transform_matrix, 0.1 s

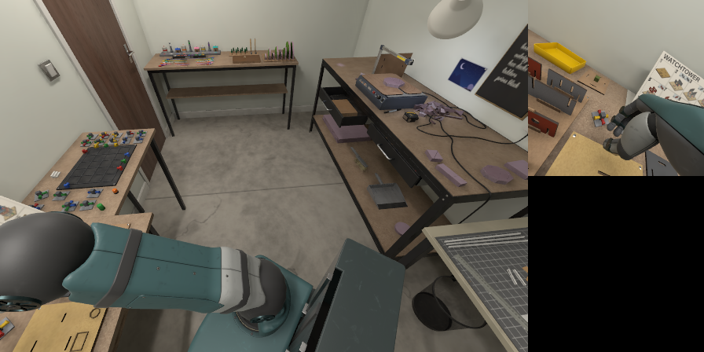R 545 441 104, -7 14 -99, 88 48 0, 13, tips 15 33 124, 24 61 126, 6 61 125. Base. Head -58 46. Camera -17 105 738, 37 -59 -72, -85 -53 0
matrix: -0.472 0.879 -0.071 0.545 0.867 0.477 0.141 0.441 0.158 0.005 -0.987 0.104; gripper: 0.013; thumb: 0.015 0.033 0.124; index: 0.024 0.061 0.126; middle: 0.006 0.061 0.125
base: 0.000 0.000 0.000
head: -1.014 0.803

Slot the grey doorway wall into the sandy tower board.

matrix: -0.472 0.879 -0.070 0.545 0.868 0.477 0.141 0.441 0.157 0.006 -0.988 0.104; middle: 0.006 0.062 0.125
base: -0.056 0.000 0.000
head: -1.013 0.803
